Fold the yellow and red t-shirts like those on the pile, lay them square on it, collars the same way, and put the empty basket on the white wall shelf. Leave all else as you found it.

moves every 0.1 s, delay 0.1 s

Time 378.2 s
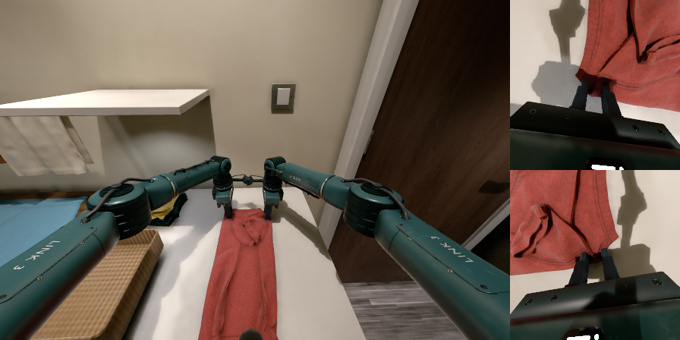C531 R509629373490599495498505600023e552563312 L471628374508600496502496400023e434561310 E499531

R501506497 L499505497
R501506497499500500494 L499504497500500500495
R501506496 L500504496
R500506496 L500504496
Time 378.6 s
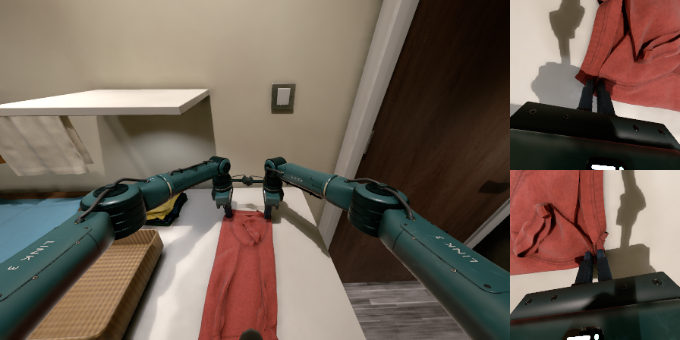C531 R509629371490599495498505600008e555563312 L471628373509600496502495400008e432561310 E499531

R500506495 L499504496
R501506495 L499504496
hold
hold
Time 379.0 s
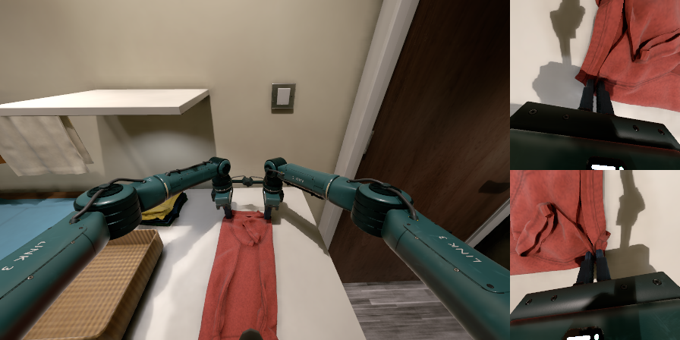C531 R509629370490599495498505600007e556563312 L471628372509600496502496400008e430561310 E499531

hold
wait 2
R501500495501500500500 L500498496501500499500
R501493491502500501500 L500492492503500499500
R500486488504500502495 L499484489505500498495e470487496
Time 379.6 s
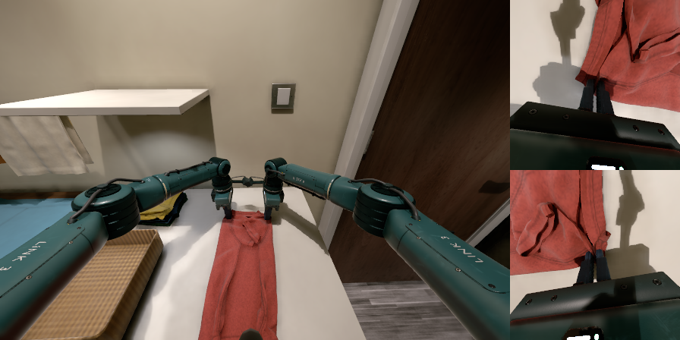C532 R509628369490599495498505600007e558562312 L471628371509599496502496400007e428561309 E499531

R499479486505500503500 L499479487506500498500
R500477485506500503500 L499478485506500497500
R500478484506500503500 L500479484506500497500
R500480483505500503500 L500479484506500498500
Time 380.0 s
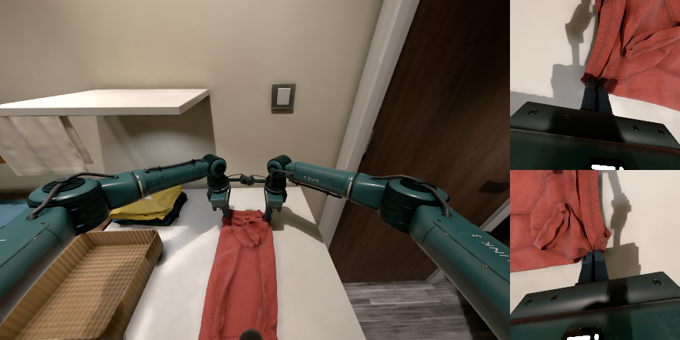C532 R509621364486599503498497600003e570559310 L471621365512599504502504400004e415556307 E499531

R500480483505500502500 L500479483505500498500
R500480482505500502500 L500480483505500498500
R500481482505500502500 L499481483505500498500
R500481482506499502500 L499482482506501499500e482488491
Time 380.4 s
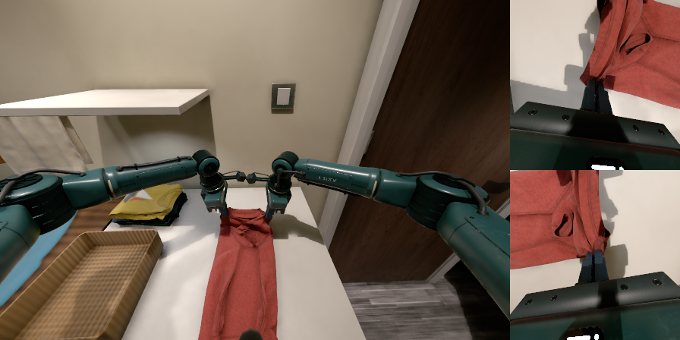C532 R509613356483598511498489599003e580555308 L471612358515598512502512401004e405551303 E499531

R500482481505499502500 L500482482506501499500e483488491
R500483482505500502500 L500483482505500499500e485491491
R500486483504500501500 L500485483504500498500e486493491
R500489487504500501500 L500489486504500499500
